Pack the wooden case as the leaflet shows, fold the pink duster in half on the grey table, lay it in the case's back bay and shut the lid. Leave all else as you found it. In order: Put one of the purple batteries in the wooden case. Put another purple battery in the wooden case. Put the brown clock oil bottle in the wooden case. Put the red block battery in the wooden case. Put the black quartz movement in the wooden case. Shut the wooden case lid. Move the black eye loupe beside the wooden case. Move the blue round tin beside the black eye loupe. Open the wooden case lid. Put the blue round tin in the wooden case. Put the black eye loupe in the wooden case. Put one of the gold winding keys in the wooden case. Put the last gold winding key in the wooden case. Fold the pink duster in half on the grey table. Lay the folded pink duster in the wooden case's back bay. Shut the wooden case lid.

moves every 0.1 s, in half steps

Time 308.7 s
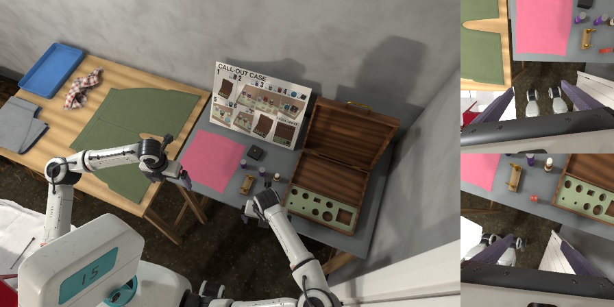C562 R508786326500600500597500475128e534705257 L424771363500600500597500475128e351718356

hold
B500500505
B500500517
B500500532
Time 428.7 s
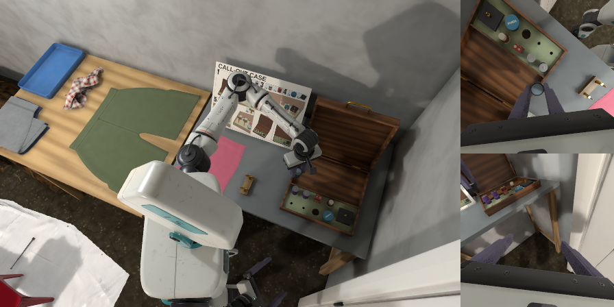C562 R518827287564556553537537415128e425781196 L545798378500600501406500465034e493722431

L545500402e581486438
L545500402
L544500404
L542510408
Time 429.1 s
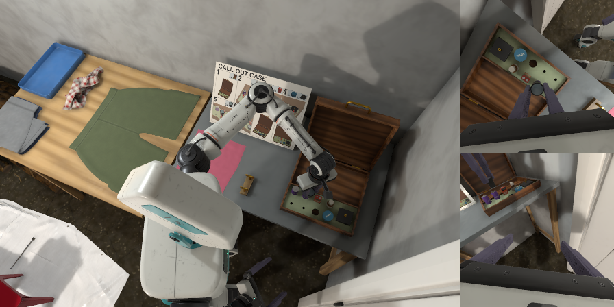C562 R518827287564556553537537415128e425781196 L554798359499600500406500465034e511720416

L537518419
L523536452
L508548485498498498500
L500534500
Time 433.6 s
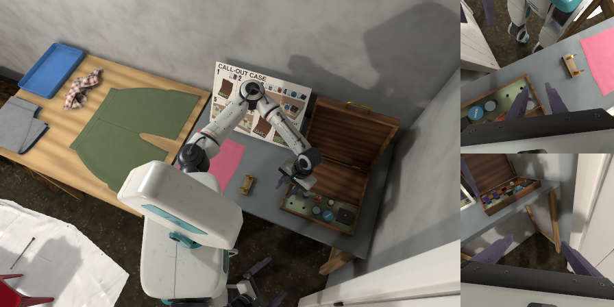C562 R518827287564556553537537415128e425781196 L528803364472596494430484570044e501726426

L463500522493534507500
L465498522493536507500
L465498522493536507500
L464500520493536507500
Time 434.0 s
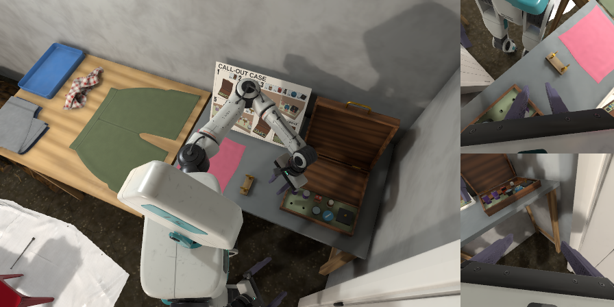C562 R518827287564556553537537415128e425781196 L520802369466594498452485587044e497727429

L463500522495536508500
L465500522495536508500
L465500522493534507500
L463500522493534507500
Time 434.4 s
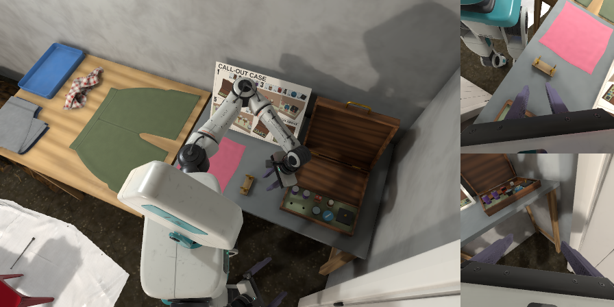C562 R518827287564556553537537415128e425781196 L513802373462592503475487596044e494728431

L463498524493536507500e485498510
L465498522493536507500e487496511
L465500522495536508500e487498509
L465500524495536508500
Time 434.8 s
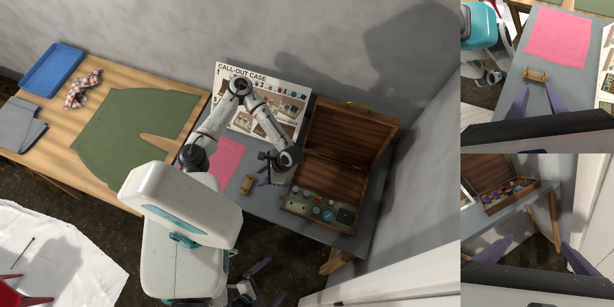C562 R518827287564556553538537415128e425781196 L504802379458590510506492599044e490727433

L465498522493534507500
L465498522493534507500
L468502521493534507500
L474508517495528506500
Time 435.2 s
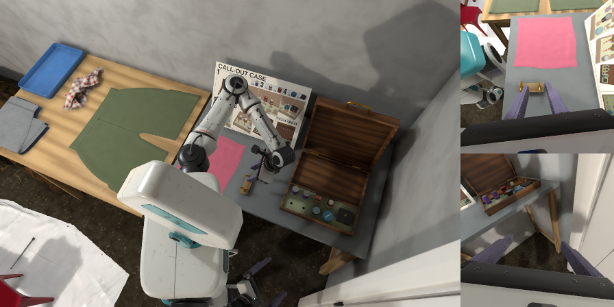C562 R518827287564556553538537415128e425781196 L496802383457589516533498594044e486728435

L482512514498520504500
L491510507
hold
hold
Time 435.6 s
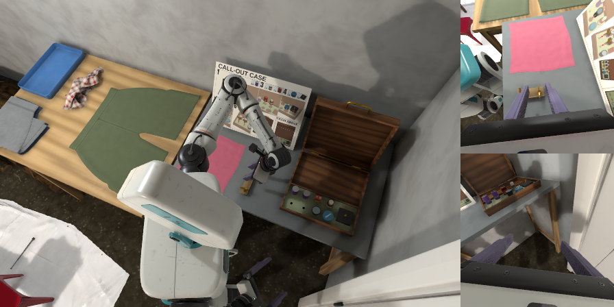C562 R518827287564556553537537415128e425781196 L494804385457588519541500591044e485729436

L500500500
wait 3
L504520502500500500477
L506540505
L504546502
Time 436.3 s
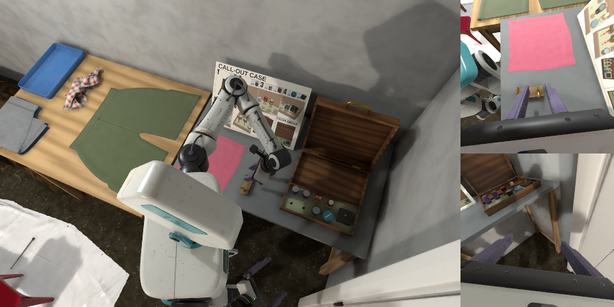C562 R518827287564556553537537415128e425781196 L495808386457588519541500591031e486730435

L502540500
L500524500
hold
hold
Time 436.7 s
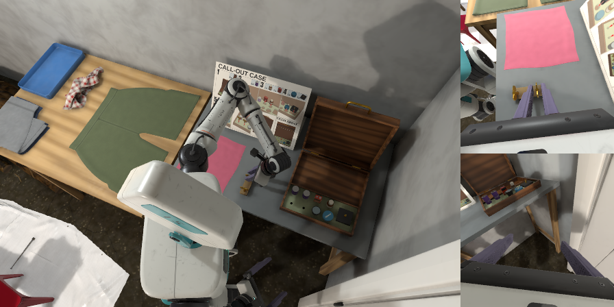C562 R518827287564556553537537415128e425781196 L495814386457588519541500591021e487732435

hold
L500498500500500500479
hold
L500500500
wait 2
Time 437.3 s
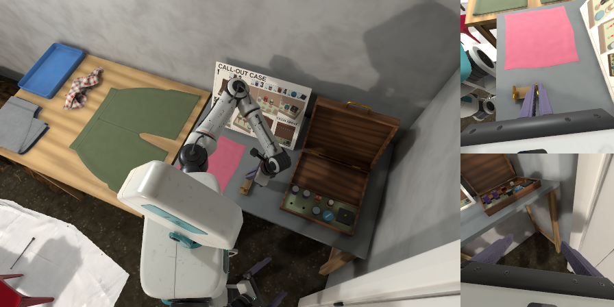C562 R518827287564556553537537415128e425781196 L495814386457588519541500591008e487732435

hold
L500488500
L500466500
L509452493e506476499
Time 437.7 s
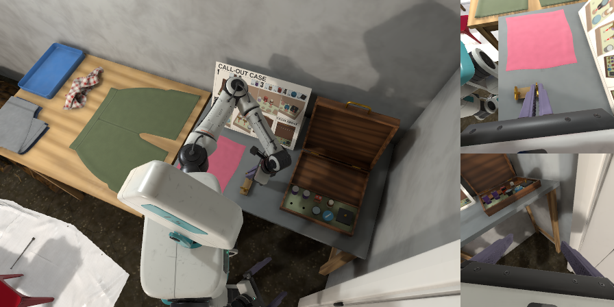C562 R518827287564556553537537415128e425781196 L495809386458589519541500591007e486731435

L526452481
L546464467
L563484454
L574496446
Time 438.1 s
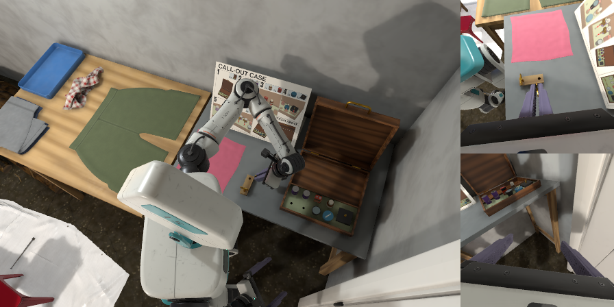C562 R518827287564556553537537415128e425781196 L506803378457588519541500591007e496728429

L577500442
L578500444
L576502444
L576502444e555498435
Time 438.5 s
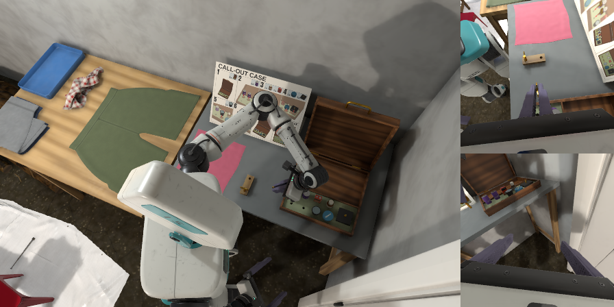C562 R518827287564556553537537415128e425781196 L523803365456588519541500591007e511729416

L576500446e552496431
L565504457
L543516470
L524518484
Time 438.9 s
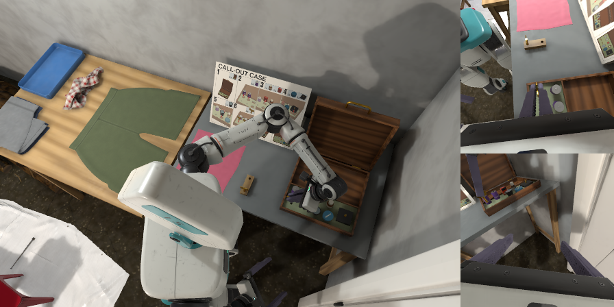C562 R518827287564556553537537415128e425781196 L535804357456588519541500591007e520730403

L511510493
L502502498
hold
hold
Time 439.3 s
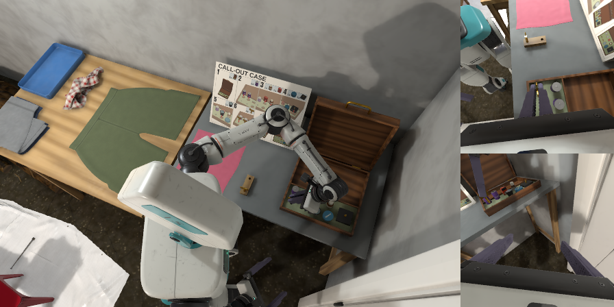C562 R518827287564556553537537415128e425781196 L536805356457588519541500591007e521730402

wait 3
L500514502498500498500
L502526504498500496500
L502528502
L500522500
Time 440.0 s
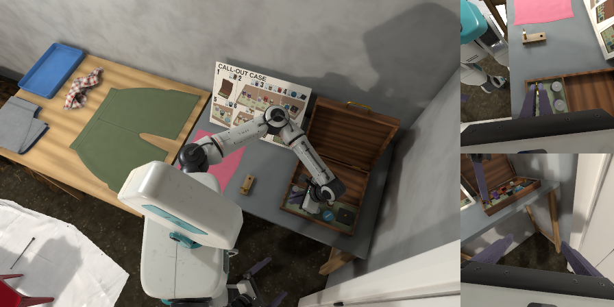C562 R518827287564556553537537415128e425781196 L536810356459589519541500591007e520732402

L500518500
L500516500
hold
hold
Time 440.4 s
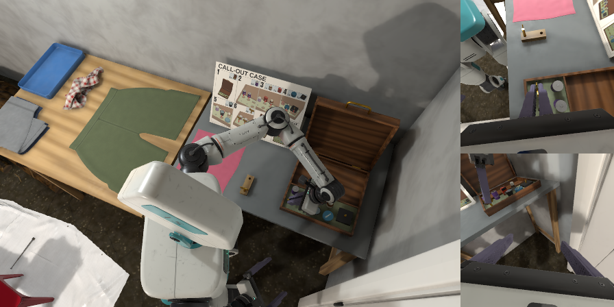C562 R518827287564556553538537415128e425781196 L536813356459589519541500591007e520734402

L500502500500500500513
hold
hold
hold
L500496500
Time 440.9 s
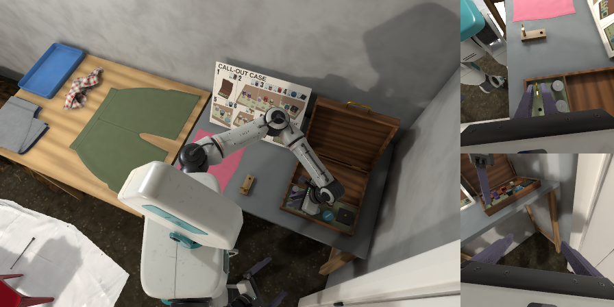C562 R518827287564556553537537415128e425781196 L536813356459589519541500591020e520734402

L496472502
L488448503e492468517
L458448514
L425462524
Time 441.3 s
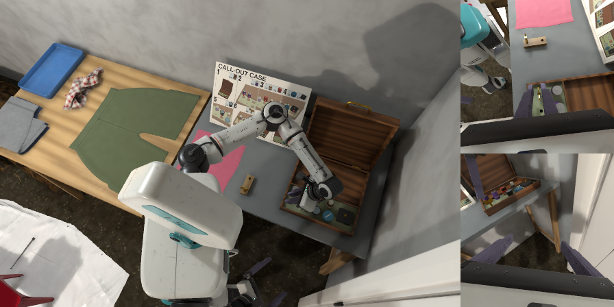C562 R518827287564556553537537415128e425781196 L532804358459589519541500591020e518729406

L408480530500498502500
L402494532
L398500531e452496555
L398502533502498504500
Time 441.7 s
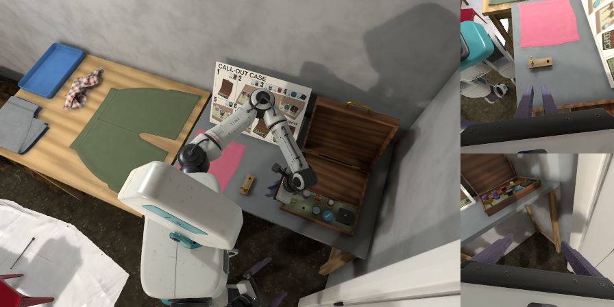C562 R518827287564556553538537415128e425781196 L511802364459589518541500591020e508728419

L400502532
L404502530
L425508524
L448514517
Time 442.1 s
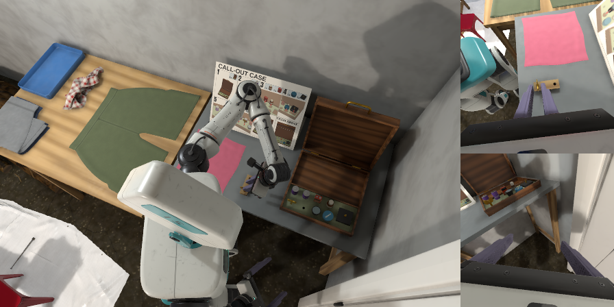C562 R518827287564556553538537415128e425781196 L491803371458589518540500592020e497729429

L473510507
hold
L500500500500500502500
hold
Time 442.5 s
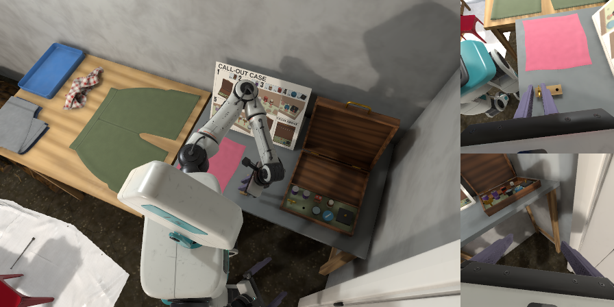C562 R518827287564556553538537415128e425781196 L488804372457589518540500592020e495730430

hold
hold
hold
L504520502502502500500
L508542505502504500500e513512489
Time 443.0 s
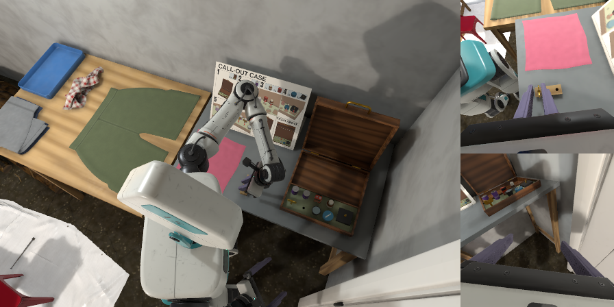C562 R518827287564556553537537415128e425781196 L488806372457588519540500592020e496731429

L506546505
L502540500
L500524500
L500508500
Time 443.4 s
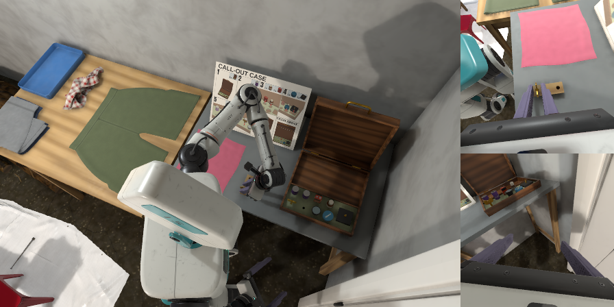C562 R518827287564556553537537415128e425781196 L489814372457588520541500591020e497734428

hold
hold
L500500500500500500480
hold
hold
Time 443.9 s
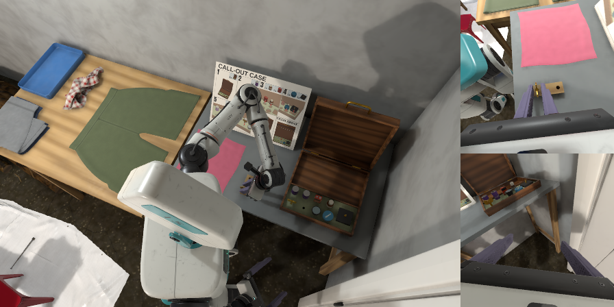C562 R518827287564556553537537415128e425781196 L489814372457588520541500591010e497734428

hold
hold
hold
L500486500
L500460500
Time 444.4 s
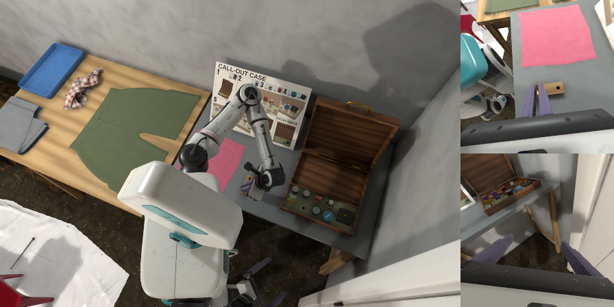C562 R518827287564556553537537415128e425781196 L489814372457588520541500591007e497733428

L510438497
L525424491
L548434481
L577462472e548476463
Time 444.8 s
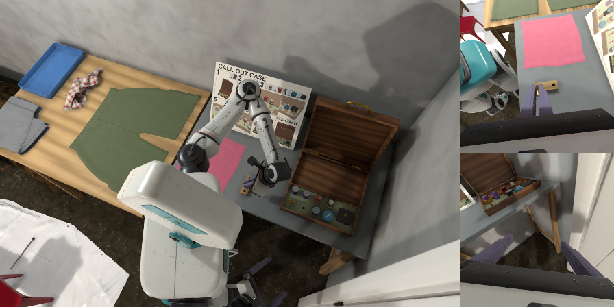C562 R518827287564556553538537415128e425781196 L495798370458588520541500591007e499728427

L596486466e560484448
L603498463
L603500461
L603500463
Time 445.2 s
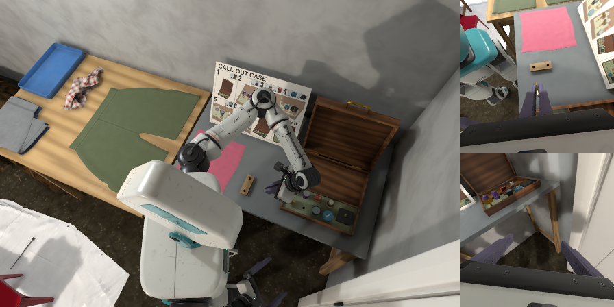C562 R518827287564556553537537415128e425780196 L516796362456588520541500591007e512726415

L603502463e547496435
L603504463
L603506463
L598512464
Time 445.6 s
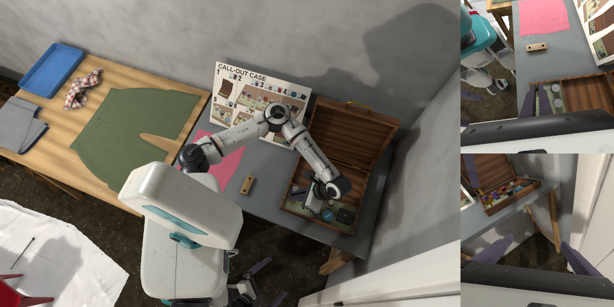C562 R518826287564556553537537415128e425781196 L539797354456588520541500591007e522726399

L573530474
L536548488
L508548499e503516490
hold
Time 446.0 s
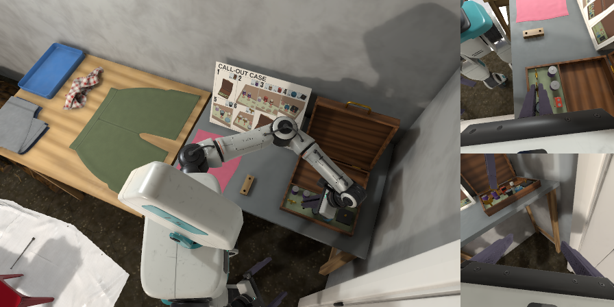C562 R518827287564556553537537415128e425781196 L548804351457588520541500591007e526731390

L500506500
hold
hold
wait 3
L500514502498498498500
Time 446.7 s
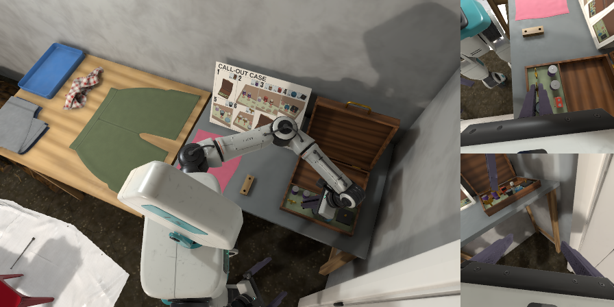C562 R518827287564556553537537415128e425781196 L548805351457588520541500591007e526731390

L500528502
L502528500
L502522498
L500518500500500498500
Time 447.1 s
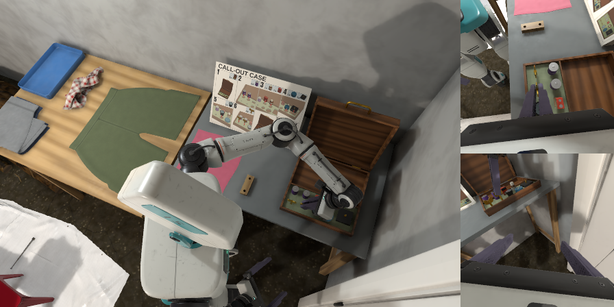C562 R518827287564556553537537415128e425781196 L548811351457589519541500591007e526734390

L500516500
L500510500
hold
hold
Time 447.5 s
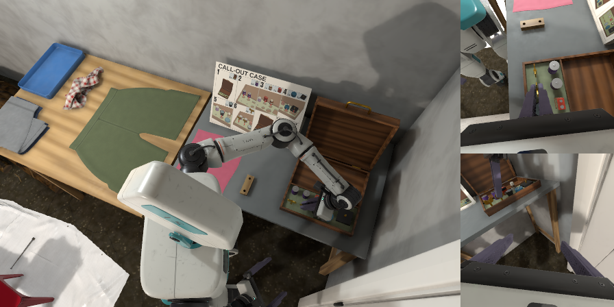C562 R518827287564556553538537415128e425781196 L548813351458589519540499591007e526735390

R500500500500500500460 L500502500500500500510
R500500500500500500460
R500500500500500500460
R500500500500500500460
R500500500500500500460
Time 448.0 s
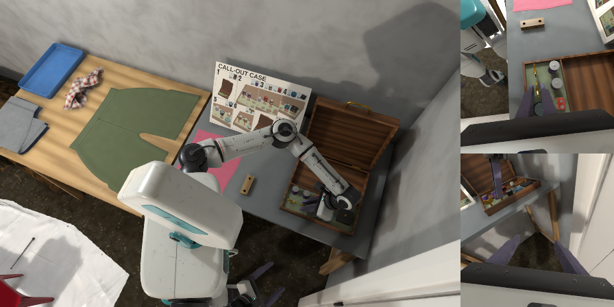C562 R518827287564556553537537415088e425781196 L548813351458589519540499591017e526735390

R500500500500500500460
R500500500500500500460
R500500500500500500467
hold
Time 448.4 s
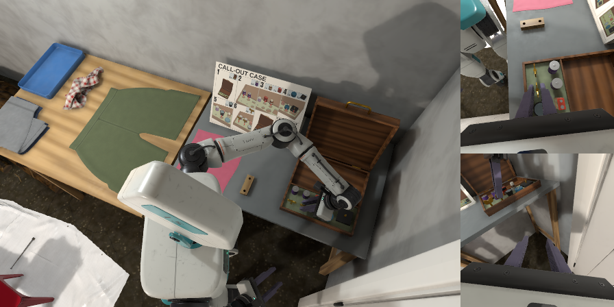C562 R518827287564556553537537415048e425781196 L548813351458589519540500591017e526735390

hold
hold
hold
R509492507498500498500 L500484500
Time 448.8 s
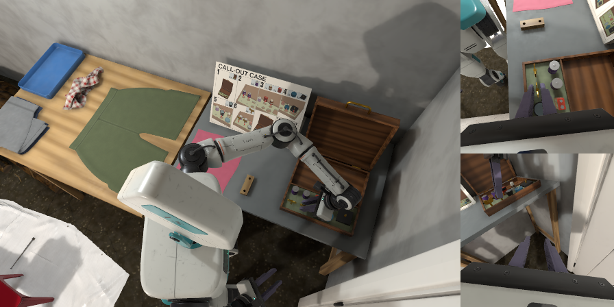C562 R518827287564556553538537415038e425781196 L548813351458589519540500591017e526735390

R524474517497498494500 L500456500
R541458527493496489500 L500430500500496500500
R553446534491496487500 L498410502500490500500e496454518
R560438541492496485500 L495410506500482500500
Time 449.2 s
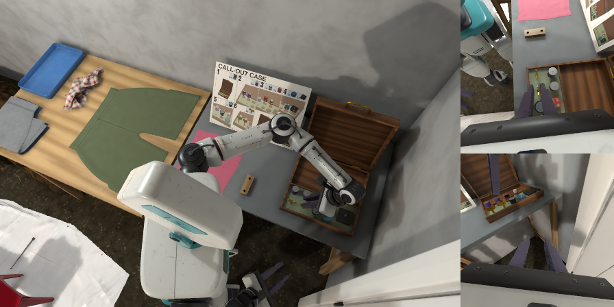C562 R525820292566554552541532414038e432788201 L548802351458589518538499592017e525728393

R562436543490494485500 L493428505500472500500
R562436543490494485500 L491450505502466500500e487472525
R562436541492496485500 L491462507502464498500e485464527
R562436541492496485500 L493470507502464498500e483466526
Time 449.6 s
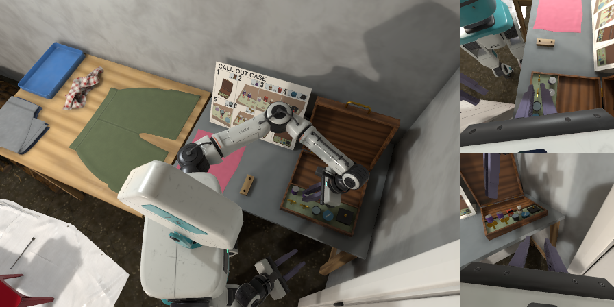C562 R540804302571550550548519414038e450798213 L547786352457590508514498599017e522720399

R562434543490494485500 L493476505500464498500
R562436541490494485500 L493480505500464500500
R560438541492496485500 L493484505502466500500
R553444536493496487500 L493486505502466498500
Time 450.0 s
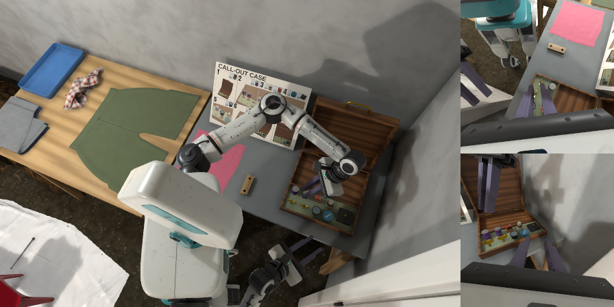C562 R554790311574545549553506415038e470801226 L545782354457590497487497599017e518717405

R541456529493496489500 L495486506500464498500
R526472519495498491500 L495488506500464498500
R511486507 L493490507502466498500e475490531
L495492506502466498500e475490529
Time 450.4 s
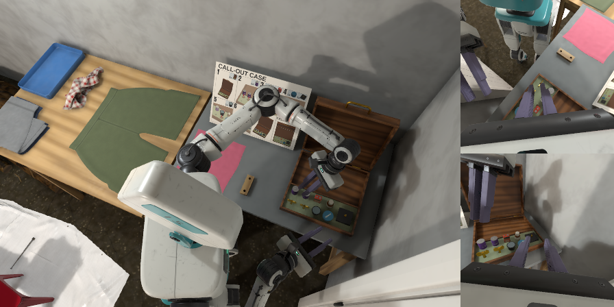C562 R560783316576543549554500416038e478800231 L544779355461591487461497592017e513716413

R500500498 L495492506500464498500e473494531
L495494508500464498500
L495494508502466498500
L495494506502466498500
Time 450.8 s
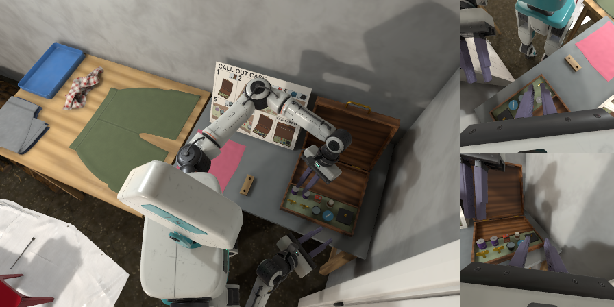C562 R560783316576542549554500416038e478800231 L543778356467592478440497580017e507715419

R500500500 L497496508500464498500
L497496510500464498500
L497496508502466498500
L497498506502466498500
